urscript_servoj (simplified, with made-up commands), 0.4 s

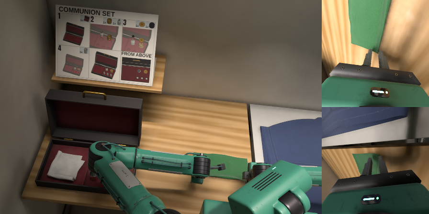R joints 74 34 -97 125 -137 86 4, 496 -87 29, 44 1 -90, -90 -1 -44, 20. L joints 72 43 -95 128 42 -83 0, 496 142 28, 44 0 -90, -90 -1 -44, 20. Torso joints 597. Base. Camera -328 281 1355, 66 3 -75, 11 -99 6
right: servoj([1.2845, 0.5956, -1.6918, 2.1779, -2.3847, 1.4972, 0.0722])
right: rq_move(208)
left: servoj([1.2546, 0.7507, -1.6638, 2.2311, 0.7393, -1.4541, -0.0020])
left: rq_move(208)
set_torso([0.597])
set_base([0.000, 0.000, 0.0000])

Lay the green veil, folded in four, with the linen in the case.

right: servoj([1.3490, 0.6109, -1.6679, 2.3061, -2.2664, 1.5501, -0.0223])
left: servoj([1.3352, 0.7914, -1.6178, 2.2572, 0.9094, -1.4116, -0.2073])
set_base([0.000, 0.000, -0.0003])
